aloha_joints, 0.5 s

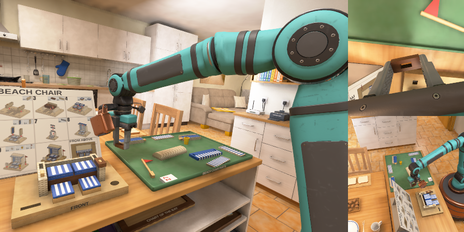R joints -41 10 96 0 74 -93, 582 450 881, 0 0 -100, -72 -70 0, 47. Base. Camera -127 427 1136, 95 -24 -18, -22 -97 9
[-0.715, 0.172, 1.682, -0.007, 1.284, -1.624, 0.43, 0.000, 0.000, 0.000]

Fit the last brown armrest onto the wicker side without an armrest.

[-0.957, 0.153, 1.625, 0.004, 1.359, -1.186, 0.34, 0.000, 0.000, 0.000]
